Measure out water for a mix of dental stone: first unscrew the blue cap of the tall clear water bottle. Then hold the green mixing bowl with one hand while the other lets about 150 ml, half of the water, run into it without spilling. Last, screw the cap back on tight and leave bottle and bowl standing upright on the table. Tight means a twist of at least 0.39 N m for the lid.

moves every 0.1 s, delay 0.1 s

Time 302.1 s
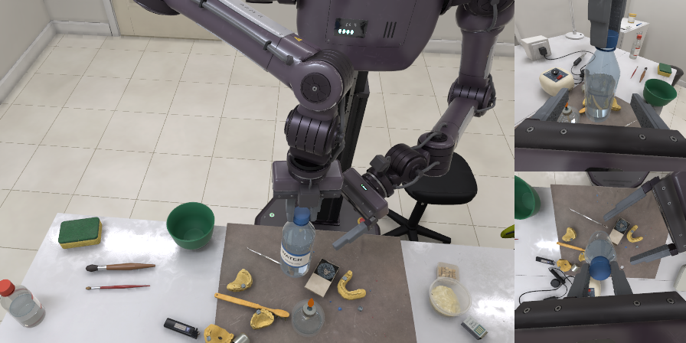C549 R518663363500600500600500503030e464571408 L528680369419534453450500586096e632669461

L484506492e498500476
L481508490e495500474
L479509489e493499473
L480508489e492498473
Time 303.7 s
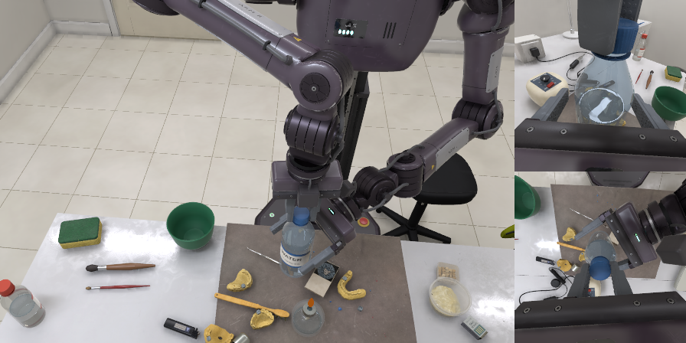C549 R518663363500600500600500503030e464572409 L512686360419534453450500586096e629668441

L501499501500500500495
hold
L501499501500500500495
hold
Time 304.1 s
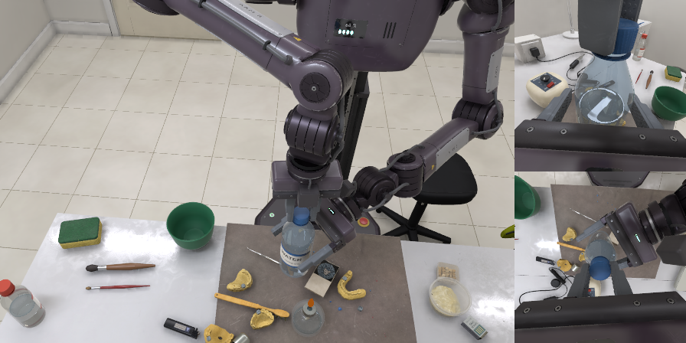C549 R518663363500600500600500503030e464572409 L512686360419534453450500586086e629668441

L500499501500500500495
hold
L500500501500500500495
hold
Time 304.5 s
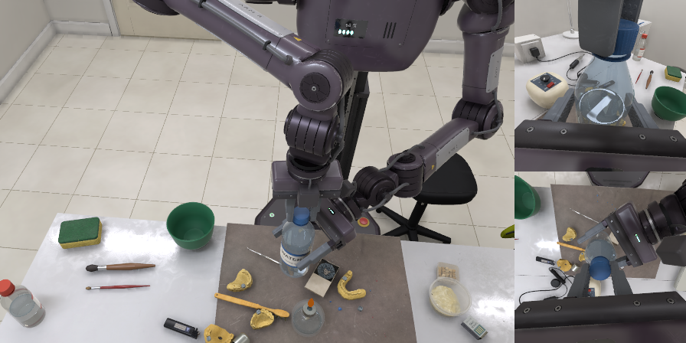C549 R518663363500600500600500503030e464572408 L512686360419534453450500586076e628668440

L501499501499500500495
hold
L501499502500500500495
hold
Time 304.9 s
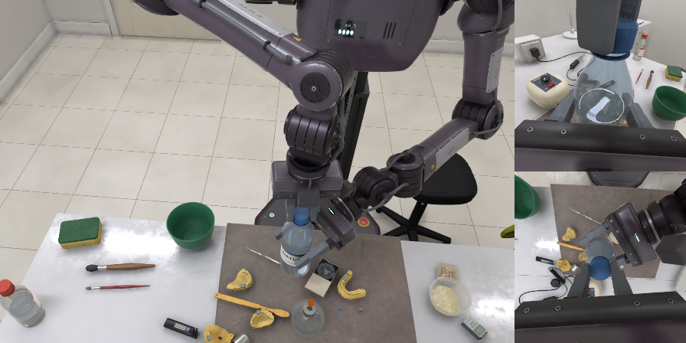C549 R518663363500600500600500503030e464572409 L512686360419534453450500586066e629668440

L501499501500500500495
hold
L501499500500500500495
hold
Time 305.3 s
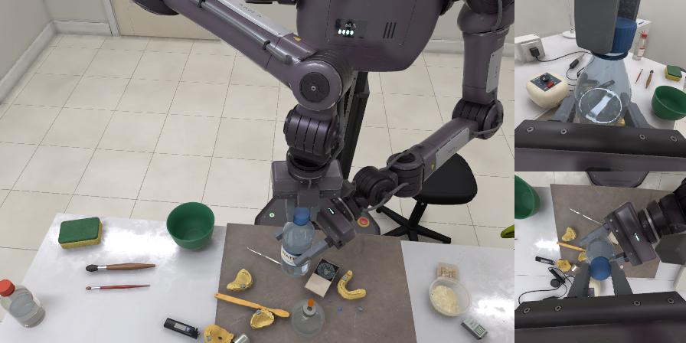C549 R518663363500600500600500503030e464572409 L512686360419534453450500586060e629668440

hold
hold
R500499502500492501500 L501499501500500500495
R500499502500483501500
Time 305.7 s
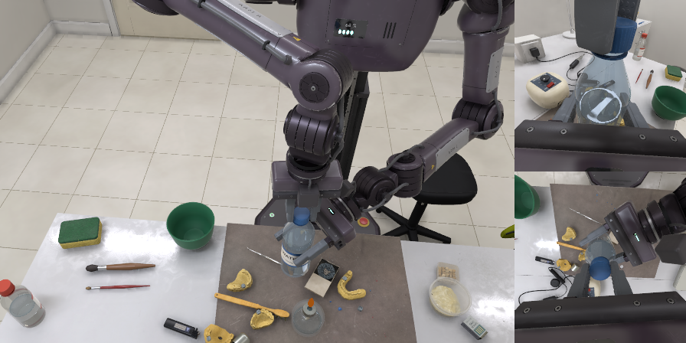C549 R518663363500600500600500503030e464572409 L512686360419534453450500586058e629668440

R500498503501472501500 L500499502500501501505
R499498502500463501500
R499499502500454501500e507488501 L501499502
R500498502500447501500 L501499501501502500505
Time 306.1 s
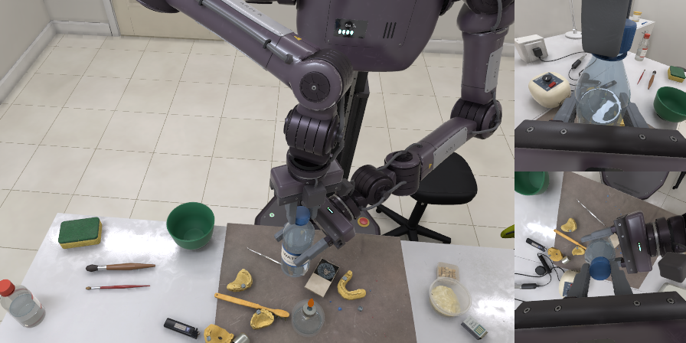C549 R518663363500600500592500538030e464570409 L512686360420534451448501585057e628669441

R500498502500445501500
R500498501500446501500e509489501 L502499501
R500498501500446501500
R500498501500446501500e510487502 L501499501500500501500
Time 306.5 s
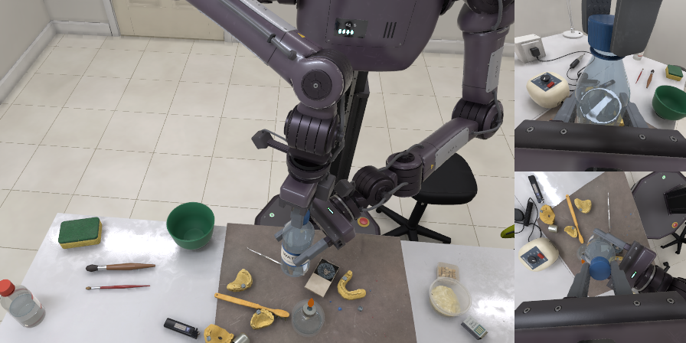C549 R518663363500600500537500593030e467565410 L512687360419535453449500586056e628668440

R500498502499446500500
R500498501499446500500e504496500
R500498501500447501500
R500498501500447500500e502501498
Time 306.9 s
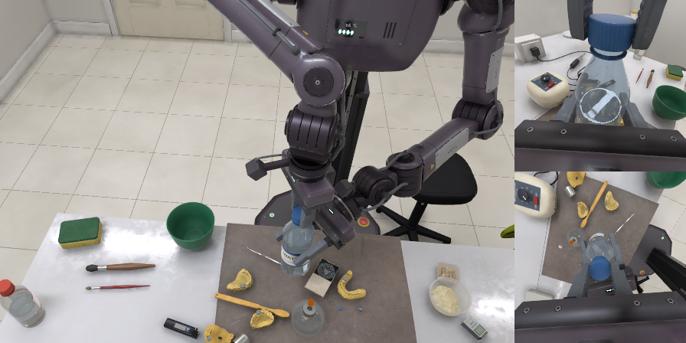C549 R519663363500600500457500590030e469561411 L512687360419535452449500586056e628668440

R500498501500446500500
R500498501500446500500e501502499
R500498501500447500500
R500498501500447500500e500502499
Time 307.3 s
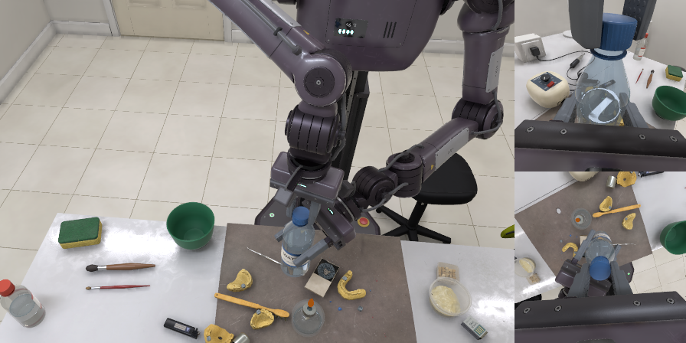C549 R518663363500600500405500531030e469561411 L512687359419534453449500586056e628668440

R500497501500446500500
R500497501500446500500e501501498
R501497501500446500500
R501498501500447500500e501501499
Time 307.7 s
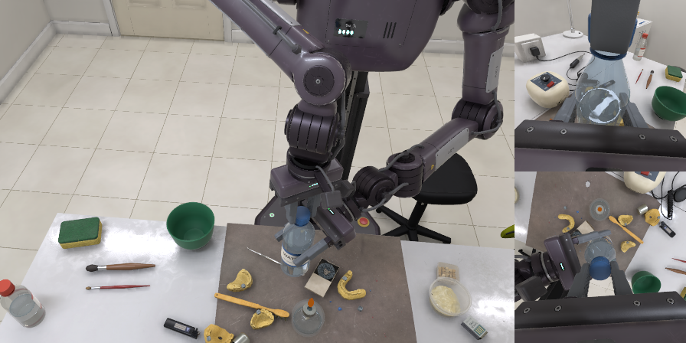C549 R518662363500600500412500452030e469560411 L512686360419534453449499586056e628668440

R501497501500447500500
R500496501500446500500e501502499
R500496501500446500500e501501499
R500497502500447500500e502501498
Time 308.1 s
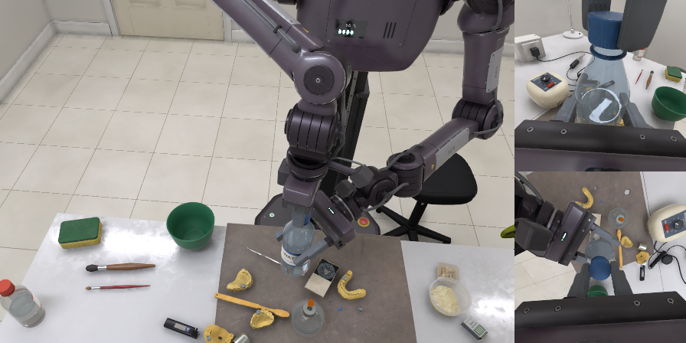C549 R518662363500600500474500403030e469560411 L512686360419534453449499586056e629668441

R501496502500447501500 L501500501
R501496502500450501500
R501498502501469500500
R501499501501489500500
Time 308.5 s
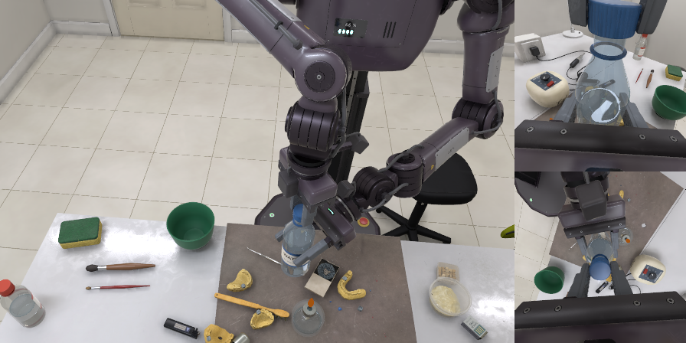C549 R518661363500600499550500414030e471558412 L512687360419534453450500586056e629668441

R500500501
hold
R500499502
R500495502
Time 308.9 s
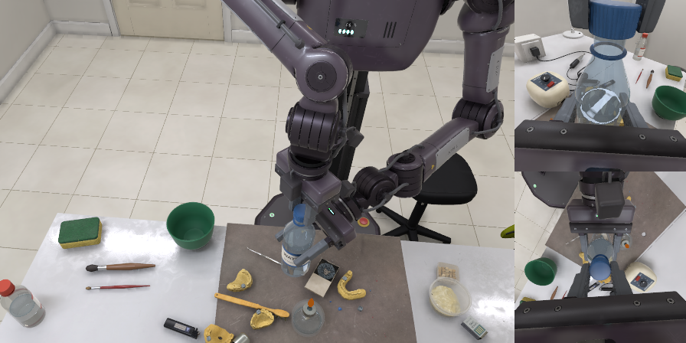C549 R518661363500600500559501419030e471557412 L512687360419534453449500586056e629668441

R500489500499501500500
R498480493499506500500
R494473485500512500500
R485474475500519500500 L498499501499501499500
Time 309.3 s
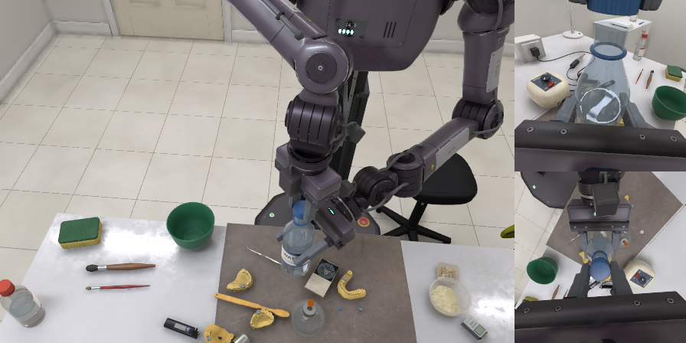C549 R518656362500600499555500417030e471556414 L512687360419534453450500586056e629668441

R475481468500525500500 L495499501497502498500e501497489
R464494470500527500500 L488499502494504495500e501495480
R457507476500528500500e489521492 L482500503491505492500e498492473
R454519484500528500500e481527492 L478501504489507491500e496489468
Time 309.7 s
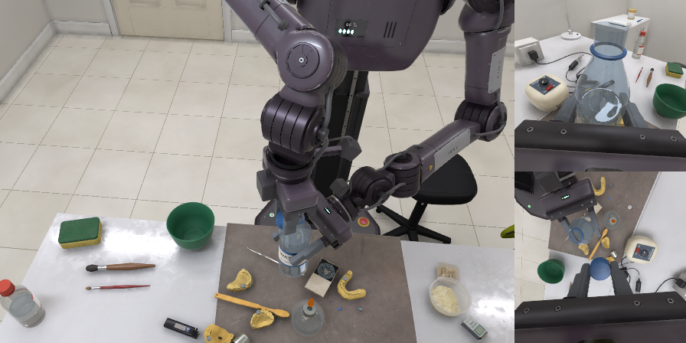C549 R507649349500600500524500403030e471556413 L510687360419535454453506588056e629667436

R453527491499528500500e481525495 L475501504487508490500e494486464
R455532497499528501500 L475500504487508489500e490483462
R458534501499528501500e479529499 L476500505487509490500e488481463
R460536504500528500500e478534500 L476500505487509490500e485479464
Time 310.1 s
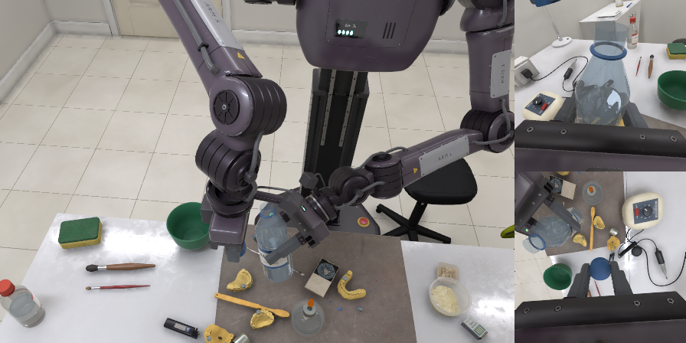C549 R487660344500600500481500402030e462567412 L498688361419539456465529589056e626661422

R462538506500527500500 L476500504487509490500e482478466
R464540509499527501500 L476500504487509490500e479476467
R466541512499528501500e482533506 L476500504488509490500e477474470
R469541514500528500500 L477500504488509491500e475475475
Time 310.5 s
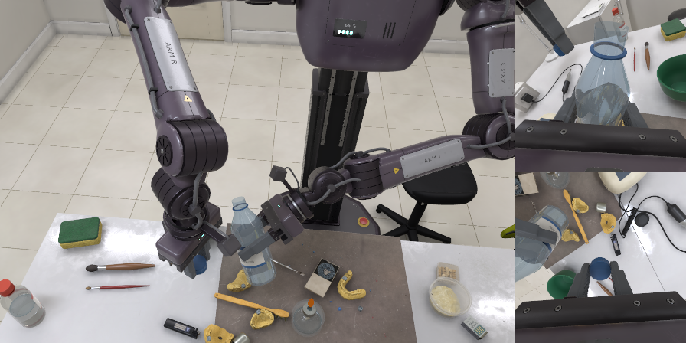C549 R469677346500600500442500419030e452580414 L487689362419543459484550585056e619652407

R470542517500528500500 L479500503488509492500e475477480
R473543519499528500500 L485500503491507493500e479482486
R476543521499528500500 L491498502494504495500e485487491
R480543524500527501500 L497498502497502498500e492493495
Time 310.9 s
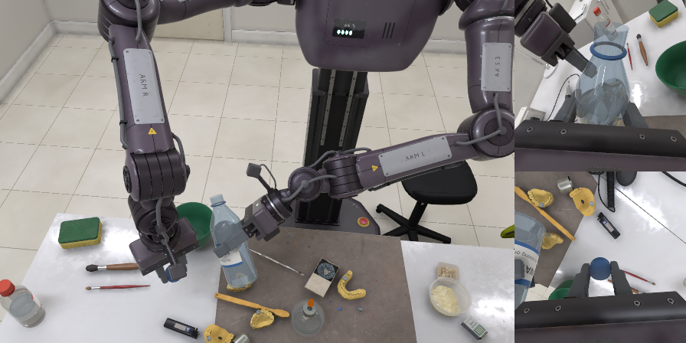C549 R455697352500600500413500451030e445592418 L477689363420546462501565576056e609642398

R484543527500527501500
R489541528499526500500
R494538527499522500500
R497531520500515500500
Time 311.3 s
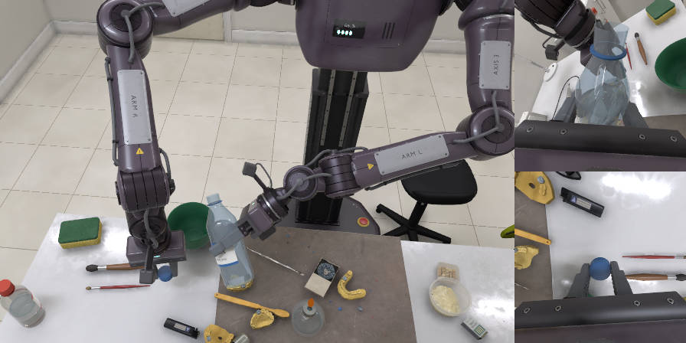C549 R447716363500600500400500490030e440603424 L476689363420547462504566575056e608641397

R500523511500508500500
R502518505500503500500
R502515502
R501510501
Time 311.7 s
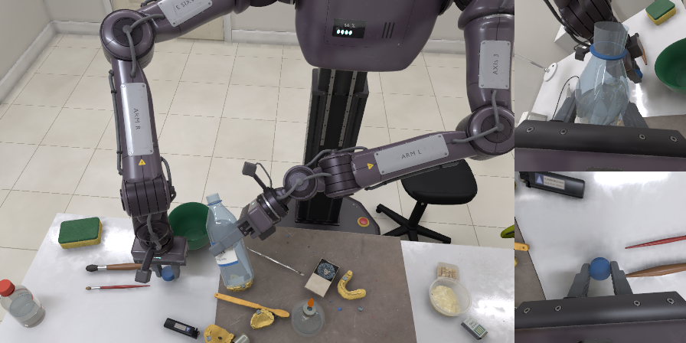C549 R446728369500600500400500506030e440609425 L476689364420547462504566575056e607641397

R501506501
hold
hold
hold
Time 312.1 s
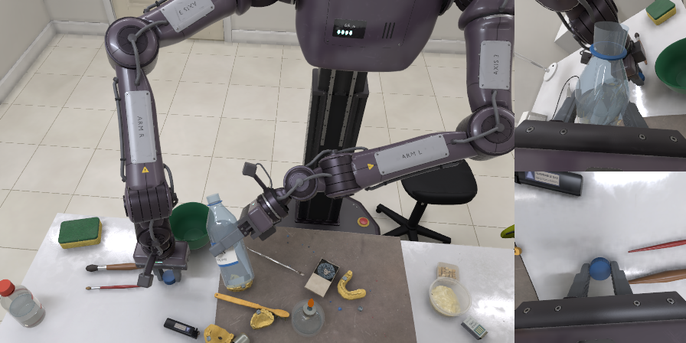C549 R446732369500600500400500506030e441611424 L476689363420547462503566575056e607641397

hold
hold
L501498501
L501497501
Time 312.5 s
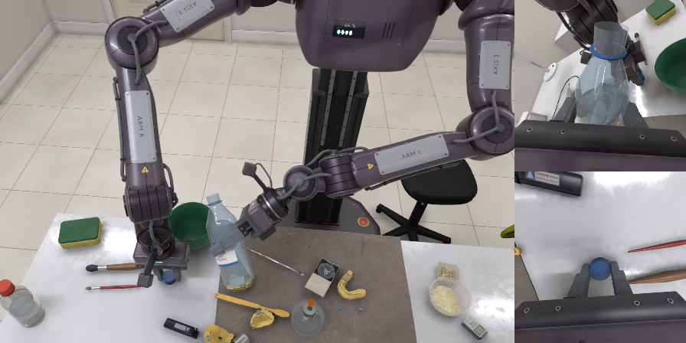C549 R446732369500600500400500506030e441611424 L476689363420547462503566575056e607641397

hold
hold
hold
R501500501499500500516
